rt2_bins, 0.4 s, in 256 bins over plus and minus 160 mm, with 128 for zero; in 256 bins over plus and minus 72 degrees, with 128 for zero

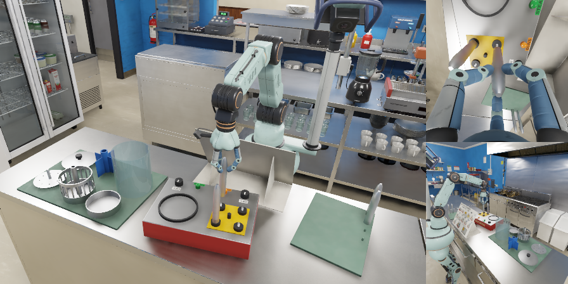R 523 -32 271, 0 0 -100, -96 29 0, 17, tips 0 -14 146, 15 8 146, -16 9 146. Base. Camera 1302 254 852, -80 -33 -50, -40 91 3

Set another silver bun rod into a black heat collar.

0 130 127 111 128 129 128 250 128 128 128 128 128 128 128 128 128 128 128 128
